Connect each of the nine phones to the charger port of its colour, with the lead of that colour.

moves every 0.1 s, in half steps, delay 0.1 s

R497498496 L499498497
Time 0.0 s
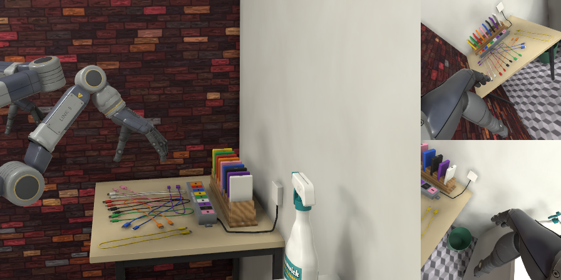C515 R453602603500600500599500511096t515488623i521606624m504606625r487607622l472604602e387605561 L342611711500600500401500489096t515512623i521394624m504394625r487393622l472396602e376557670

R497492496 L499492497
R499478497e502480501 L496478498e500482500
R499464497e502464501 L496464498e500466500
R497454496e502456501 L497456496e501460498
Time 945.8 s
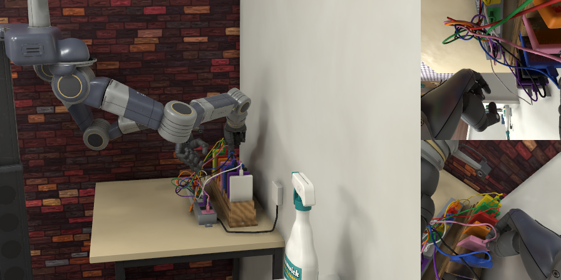C515 R516635718501600501496499600000t510539624i517554626m507545563r490543556l478542551e475585628 L494630689563501422531408524010t517471606i517435608m506457574r490459565l478461559e396623744

R498510499500502500500
hold
hold
R499510497497512505500
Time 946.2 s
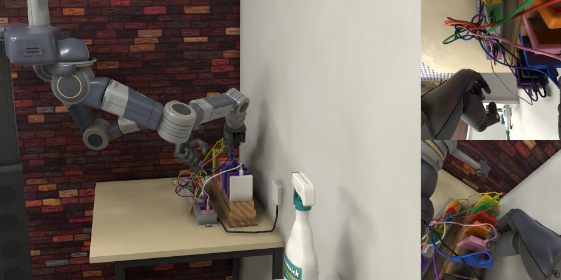C515 R515635718501600501498499600000t509539624i516554625m507545563r490543556l478542551e475585628 L494630689563501422531408524010t517471606i517435608m506457574r490459565l478461559e396623744

R501510498497520510500t507515495i502487495
R501508498497524512500
R501508498495524511500
R498510499496522509500
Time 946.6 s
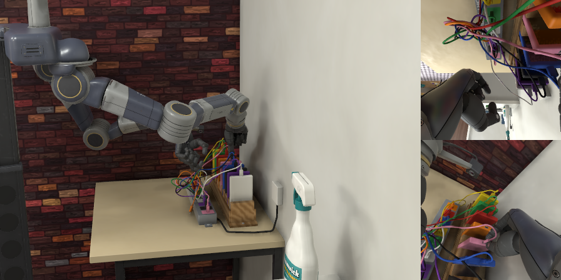C515 R516635718496600500510501599000t509540624i516554625m507545563r490543556l478542551e475585628 L494630689563501422531408524010t517471606i517435608m506457574r490459565l478461559e396623744

R498510499496520505500
R497512496496516503500
R497512496497512501500
R497514496497508501500
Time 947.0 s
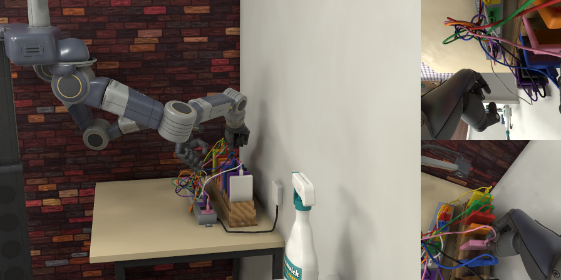C515 R516635718492600499525503597000t509540624i516554625m507545563r490543556l478542551e475585627 L494630689563501422531408524010t517471606i517435608m506457574r490459565l478461559e396623744

R497514496497506501500
hold
hold
hold
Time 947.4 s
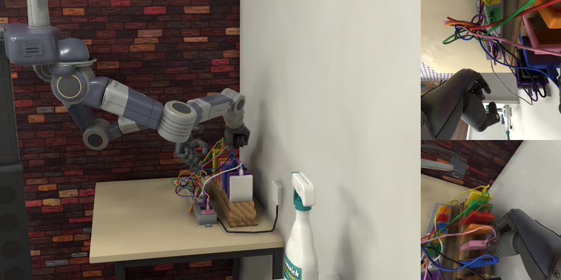C515 R516635718491600499529504596000t509540624i516554625m507545563r490543556l478542551e475585627 L494630689563501422531408524010t517471606i517435608m506457574r490459565l478461559e396623744

R495514496499502502500
R495516496499504502500t507515495i502486495
R495516496
R495516496498502499500
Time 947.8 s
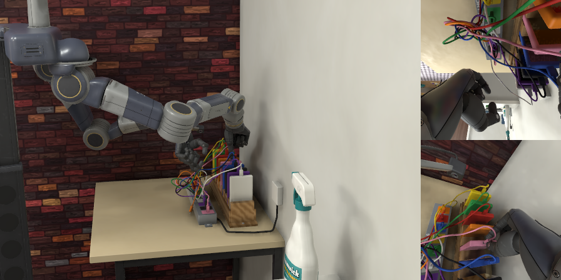C515 R516635718491600499530504595000t509540624i516554625m507545563r490543556l478542551e475585627 L494630689563501422531408524010t517471606i517435608m506457574r490459565l478461559e396623744

R495516496498502499500
hold
hold
R497514496
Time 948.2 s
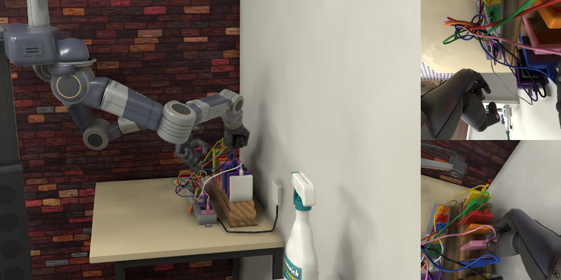C515 R516636718492600499532503595000t509540624i516554626m507545563r490543556l478542551e475585626 L494630689563501422531408524010t517471606i517435608m506457574r490459565l478461559e396623744

hold
Rt508516495i503484494
Rt508517494i503483493
R497514496
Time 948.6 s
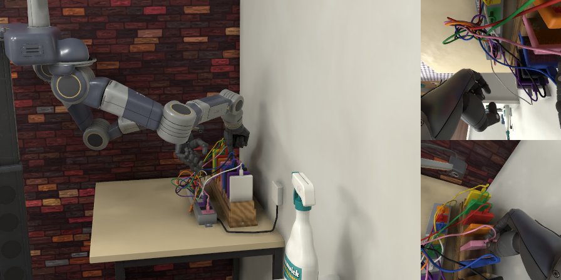C515 R516636718492600499532503595000t509540624i516554626m507545563r490543556l478542551e475585626 L494630689563501422531408524010t517471606i517435608m506457574r490459565l478461559e396623744

R497514496497502501500i503483493
R498516495
R498516495499502502500e500498500
R498516495499504502500
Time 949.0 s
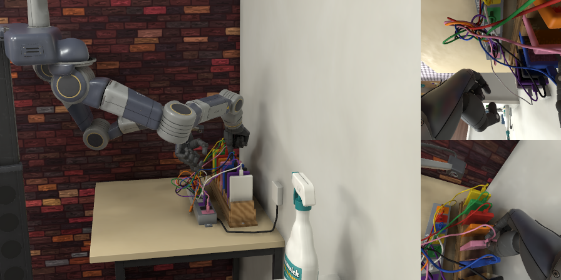C515 R516636718492600499533504594000t509541624i519553626m507545563r490543556l478542551e475585626 L494630689563501422531408524010t517471606i517435608m506457574r490459565l478461559e396623744

hold
R497514496
hold
hold
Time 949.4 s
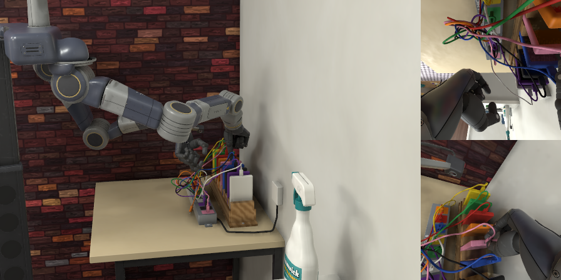C515 R516637718491600500534503594000t509542623i519553626m507545563r490543556l478542551e475584626 L494630689563501422531408524010t517471606i517435608m506457574r490459565l478461559e396623744

R498514495497504501500
R498514495497506501500t509516495i500482492
R500514496498506499500
hold
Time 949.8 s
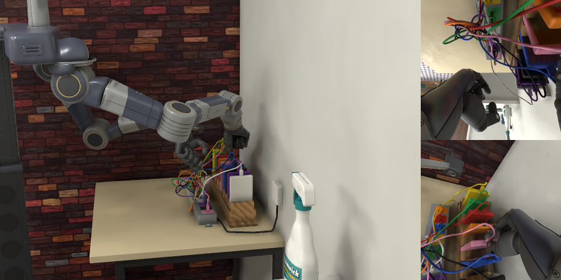C515 R516637718491600499536504593000t509542623i520553626m507545563r490543556l478542551e475584625 L494630689563501422531408524010t517471606i517435608m506457574r490459565l478461559e396623744

R498512495499504502500
Rt509514495i497482491
R497512496
R497512496498500499500
